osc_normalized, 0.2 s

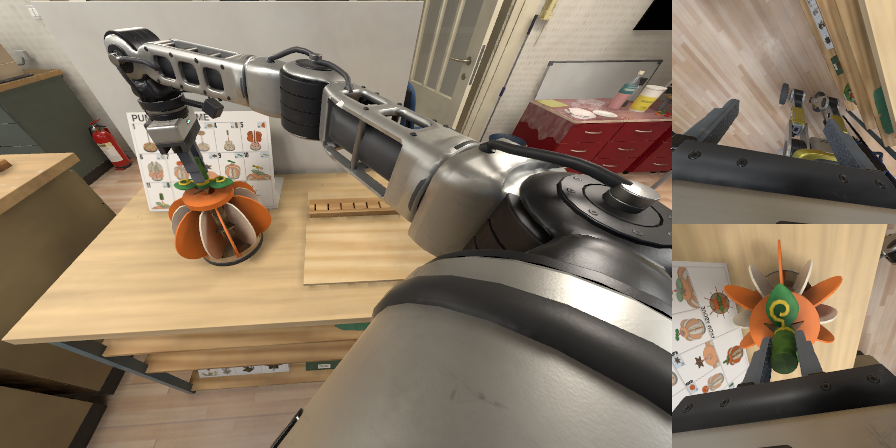R 604 -176 234, 0 -1 -100, -82 58 0, 29. L 279 250 302, 0 0 -100, 0 -100 0, 110. Base. Head -48 45. Camera 94 -60 503, 47 -52 -71, -74 -67 0

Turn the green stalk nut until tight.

[0.000, 0.000, 0.000, 0.000, 0.000, 0.000, 0.20, 0.000, 0.000, 0.000, 0.000, 0.000, 0.000, -1.00, 0.000, 0.000, 0.000, 0.000, 0.000]
